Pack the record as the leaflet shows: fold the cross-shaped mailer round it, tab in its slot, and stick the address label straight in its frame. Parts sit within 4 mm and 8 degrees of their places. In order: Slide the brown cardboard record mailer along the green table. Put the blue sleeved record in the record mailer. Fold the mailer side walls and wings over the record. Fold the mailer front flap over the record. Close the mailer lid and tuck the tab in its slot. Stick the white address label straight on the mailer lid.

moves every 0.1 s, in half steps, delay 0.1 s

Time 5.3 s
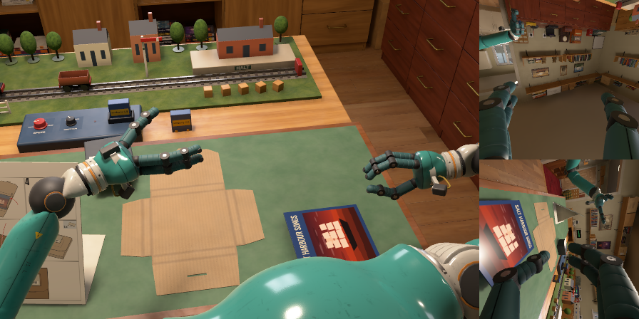C540 R567685451403526496474403504028t500477646i512522647m488522647e652653387 L465643437581489558442491581126t500575645i512426647m488426647e390692347

R541552502507490471500 L541576518527518553500
R544552502507490471500 L538578518526520556500
R547554503506490469500 L534580519526520556500
R547554503506490469500 L530580520524522553500
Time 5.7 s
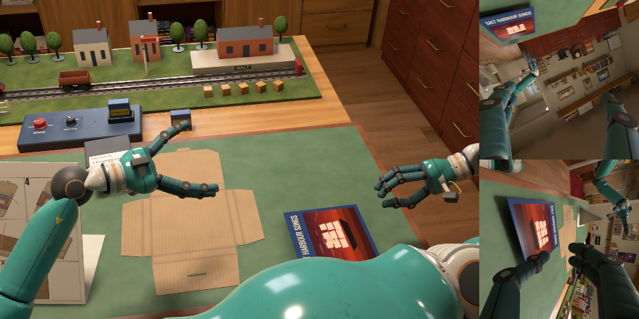C540 R577697452412547491453412496028t500477646i512522647m488522647e651649389 L474661440588514545465454582126t500575645i512426647m488426647e394693356

R544552502504490471500 L524580519524522553500
R528534502502494480500 L520578520522524554500
L514576522522524554500
R500502500502500499500 L508570522522524554500
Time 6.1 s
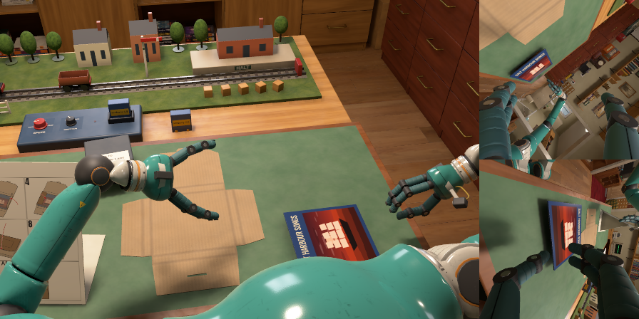C540 R584706452422561487439421491028t500477646i512522647m488522647e650645392 L479679445584542534503433574126t500575645i512426647m488426647e396688366

L502564522519524554500
R500498500 L496556524518526556500
L491552526516526557500
L486546527515524555500
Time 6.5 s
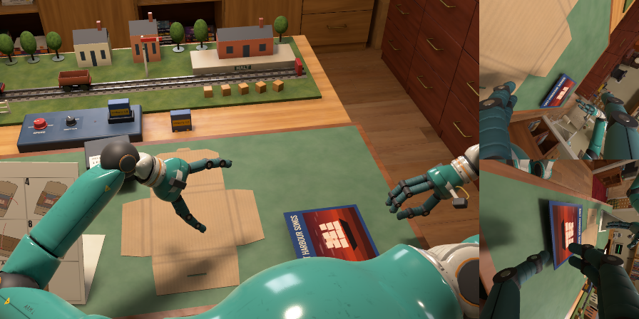C540 R584706452422562488439421490028t500477646i512522647m488522647e650645392 L479694449566570528546433558126t500575645i512426647m488426647e399681375

L481542527515524555500
L478538529513524557500
L475534529513524557500
L470530530512524558500
